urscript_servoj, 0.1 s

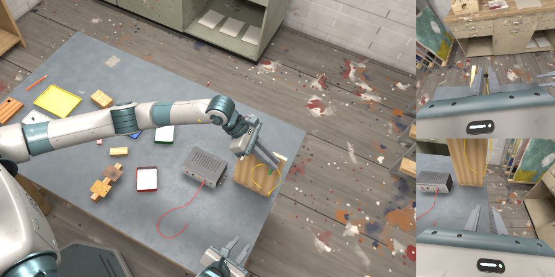R joints 18 41 6 130 -127 87 8, 610 -354 156, 74 27 -62, 35 -94 0, 30. L joints 81 -7 -47 58 -121 70 -5, 810 -228 307, 42 -64 -64, -84 -55 0, 14. Torso joints 706. Base. Camera 283 -553 1323, 33 43 -84, 83 -55 5
servoj([0.3170, 0.7141, 0.1130, 2.2620, -2.2251, 1.5214, 0.1372]) # right
rq_move(195) # right
servoj([1.4100, -0.1284, -0.8203, 1.0068, -2.1128, 1.2167, -0.0822]) # left
rq_move(227) # left
set_torso([0.706])
set_base([0.000, 0.000, 0.0000])

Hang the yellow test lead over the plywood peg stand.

servoj([0.3161, 0.7139, 0.1133, 2.2627, -2.2255, 1.5210, 0.1371]) # right
servoj([1.4234, -0.1084, -0.7999, 1.0938, -2.1202, 1.2828, -0.0244]) # left
set_base([0.000, 0.000, -0.0004])
